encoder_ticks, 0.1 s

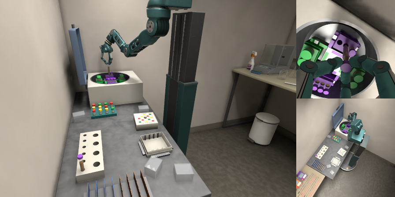R joints 76 54 65 38 -101 123, 281 -534 291, 0 0 -100, -100 9 0, 15, tips 0 -15 152, 14 8 152, -14 8 152. Torso joints 741. Base. Camera 526 893 610, -37 -83 -42, -92 40 3
2912,2664,2791,2480,898,3446,15,0,-15,152,14,8,152,-14,8,152,741,0,0,2048

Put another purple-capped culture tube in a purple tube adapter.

2912,2652,2780,2478,917,3431,1,0,-8,148,3,1,147,-4,3,146,741,0,0,2048
